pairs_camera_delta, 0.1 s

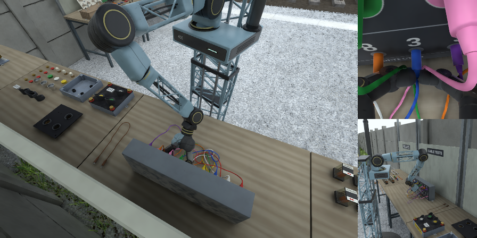R -8 237 843, -26 93 25, -82 -35 45, 0, tips 0 -13 155, 30 97 175, 0 9 157, -30 102 174. Camera 855, -3 -62 -78

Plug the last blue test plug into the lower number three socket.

position x=-6 y=+10 z=-8 rotation rx=+0.1 ry=+0.1 rz=+0.2 thumb thumb_x=+0 thumb_y=+15 thumb_z=-8 index index_x=+0 index_y=-2 index_z=+1 middle middle_x=+0 middle_y=-25 middle_z=-16 ring ring_x=+0 ring_y=+6 ring_z=-4
